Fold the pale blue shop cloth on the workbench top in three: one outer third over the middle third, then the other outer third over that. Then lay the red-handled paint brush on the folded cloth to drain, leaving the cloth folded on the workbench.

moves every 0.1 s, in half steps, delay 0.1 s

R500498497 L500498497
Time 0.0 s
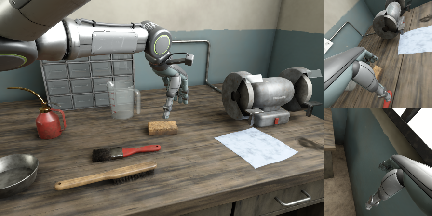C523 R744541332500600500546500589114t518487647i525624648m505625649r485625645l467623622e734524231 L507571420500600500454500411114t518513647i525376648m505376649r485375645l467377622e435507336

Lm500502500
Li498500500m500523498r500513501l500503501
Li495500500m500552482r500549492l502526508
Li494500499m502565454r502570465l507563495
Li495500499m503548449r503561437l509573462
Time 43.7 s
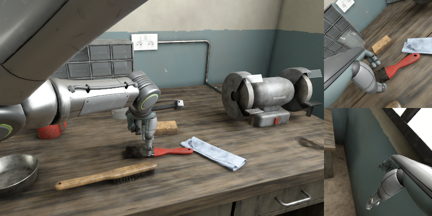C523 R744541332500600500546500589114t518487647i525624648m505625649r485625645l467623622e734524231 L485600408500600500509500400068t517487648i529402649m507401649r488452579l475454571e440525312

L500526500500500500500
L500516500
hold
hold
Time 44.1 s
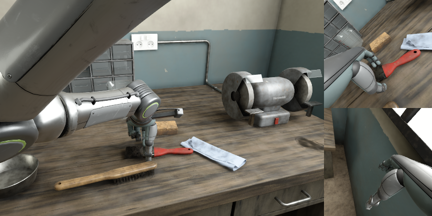C523 R744541332500600500546500589114t518487647i525624648m505625649r485625645l467623622e734524231 L485605408500600500509500400068t517487648i529402649m507401649r488452579l475454571e443530311

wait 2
L498500497
L498502497
L499504498
hold
L499504498t501500500
hold
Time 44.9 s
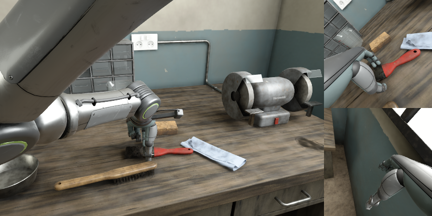C523 R744541332500600500546500589114t518487647i525624648m505625649r485625645l467623622e734524231 L485605408500600500509500400068t517487648i529402649m507401649r488452579l475454571e443530310

hold
Li499499500
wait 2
Li500499500
hold
Lt501496500i500503500m500503500
Lt501495500i500505500m500505500
hold
Lt500495500i500505500m500504500
Lt500499500i501500500m501500500
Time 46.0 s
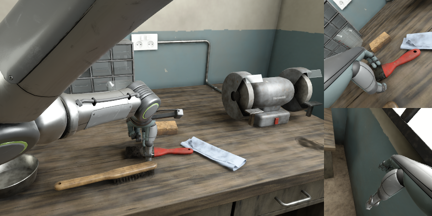C523 R744541332500600500546500589114t518487647i525624648m505625649r485625645l467623622e734524232 L485605408500600500509500400063t518486648i528404649m507406649r488452579l475454571e443530310

L499502498t501491500i500504500m500503500r500500499l500499499
Lt501483498i500508499m500507498r500500496l501500497
Lt502478497i499511499m499510498
L499504498t501480497i499511499m500510498r500500496l501499497
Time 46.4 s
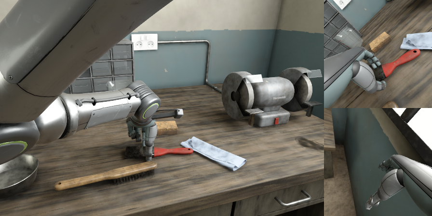C523 R744541332500600500546500589114t518487647i525624648m505625649r485625645l467623622e734524232 L485605408500600500509500400047t518476647i528410649m507410648r488452576l475454569e443530310

Li499509499m500510499r500500497l501499497
Lt501484498i500509499r500500497l501499497
Lt501483497i500511499m500511498r500500497l500500497
Lr500499497l500500497
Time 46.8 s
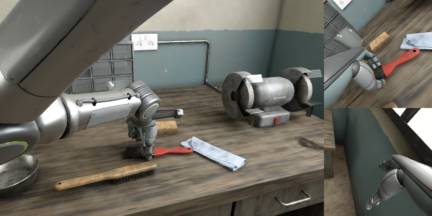C523 R744541332500600500546500589114t518487647i525624648m505625649r485625645l467623622e734524232 L486605408500600500509500400046t518475648i528411649m508411649r488452573l475453566e443530310

hold
Lt501482496i499510498r500499497l500499497
L498502497
hold
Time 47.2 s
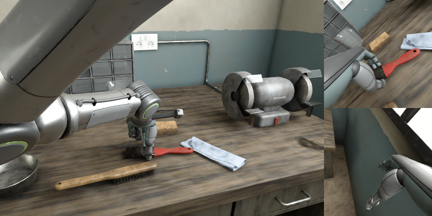C523 R744541332500600500546500589114t518487647i525624648m505625649r485625645l467623622e734524232 L485605408500600500509500400046t518475648i528412649m508412649r489451569l475452562e443530310

Lr499499498l500499499
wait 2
L498496497r500498499l500499499
L498492497
L498482497
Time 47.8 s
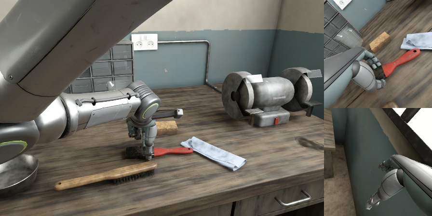C523 R744541332500600500546500589114t518487647i525624648m505625649r485625645l467623622e734524231 L485605408500600500509500400046t518476648i528412649m508412649r488450567l474450561e443530310

L500470497
L506458498500504500500
L513450500500508500500
L526450505500514500500
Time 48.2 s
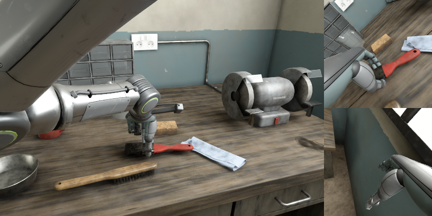C523 R744541332500600500546500589114t518487647i525624648m505625649r485625645l467623622e734524231 L485600408500600500508500400046t518476648i528412649m508412649r488449566l474450560e441527311

L541456506500522500500
L557466509499532498500
L569476510500540500500
L577482511500544500500
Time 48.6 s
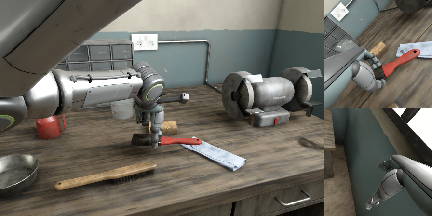C523 R744541332500600500546500589114t518487647i525624648m505625649r485625645l467623622e734524231 L493593409500600500494500400046t518476648i528412649m508412649r488449566l474450560e439523315

L581486510500546500500
L584488510499546498500
L585492512499546498500
L588496512499544498500
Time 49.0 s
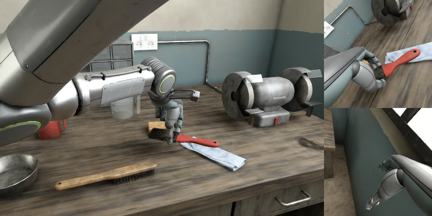C523 R744541332500600500546500589114t518487647i525624648m505625649r485625645l467623622e734524231 L507591411499600500468499405046t518476648i528412649m508412649r488449566l474450560e443528320

L591500513499544498500
L594502513500544497500
L591506513500542497500
L579512510502536499500
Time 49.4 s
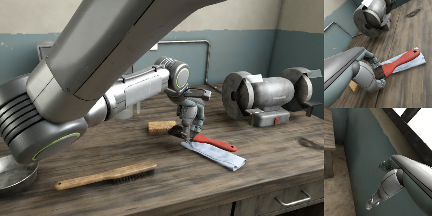C523 R744541332500600500546500589114t518487647i525624648m505625649r485625645l467623622e734524231 L522592413499600499445499417046t518476648i528412649m508412649r488449566l474450560e452537326

L562514508500530500500
L539516505500520500500
L521514501
hold
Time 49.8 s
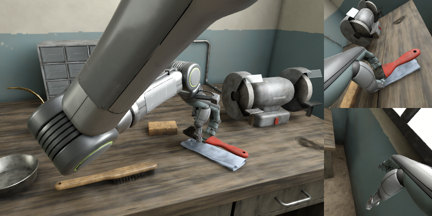C523 R745541332500600500546500589114t518487647i525624648m505625649r485625645l467623622e734524231 L532594415499600500432499427046t518476648i528412649m508412649r488449566l474450560e462545330

hold
hold
L500510500500500497500
L500522500
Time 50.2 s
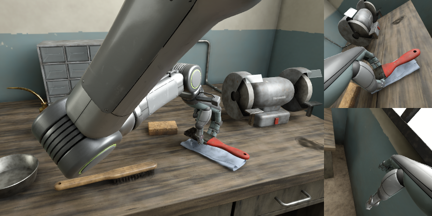C523 R744541332500600500546500589114t518487647i525624648m505625649r485625645l467623622e734524231 L533595415499600500431499427046t518476648i528412649m508412649r488449566l474450560e464546330

L501534502
L500536500
L500530500
L499520498
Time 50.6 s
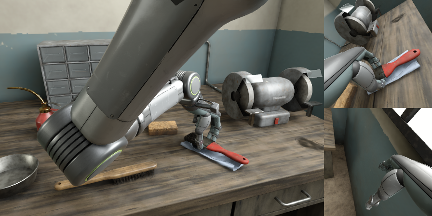C523 R744541332500600500546500589114t518487647i525624648m505625649r485625645l467623622e734524231 L533601415500600500431500428046t518476648i528412649m508412649r488449566l474450560e466548328

L499510498
hold
hold
Lt501480496i499511498m499511497
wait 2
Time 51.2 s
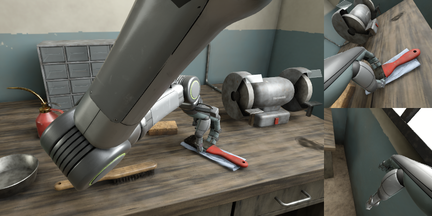C523 R744541332500600500546500589114t518487647i525624648m505625649r485625645l467623622e734524231 L533603415500600500431500428046t518476648i528412649m508412649r488449566l474450560e467549327

Lt501483497i499509499m500510498r500500501l501501501
Lt500492499i499503499m500503499r500503503l501502504
Lt500503500i500496500m500496500r500501506l501503508
Lt500507500i500493500m500493500r500502507l501502506
Lt500508500i500493500m500493500l500501504
Lr500500502l500500502
